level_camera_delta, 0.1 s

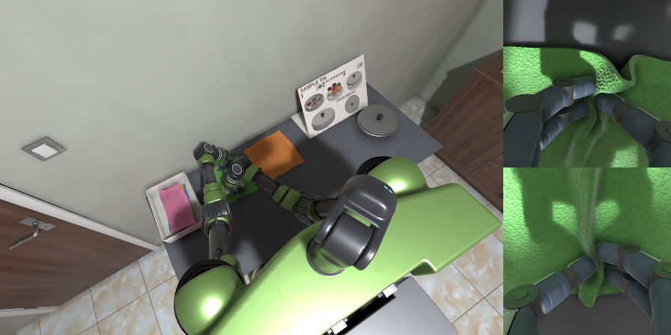R -205 1180 469, 1 100 1, 87 -1 49, 1, tips 0 -1 144, 12 15 146, -12 19 146. L -273 1180 618, -7 100 3, 87 4 49, 2, tips 0 16 144, 12 -1 145, -12 -5 146. Base. Camera 1980, -9 89 46, 99 10 0

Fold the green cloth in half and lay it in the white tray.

R501491499500500500499t500514491i500485494m500488496 L499490500500500500498t500484493i500511494m500514493 B500500500
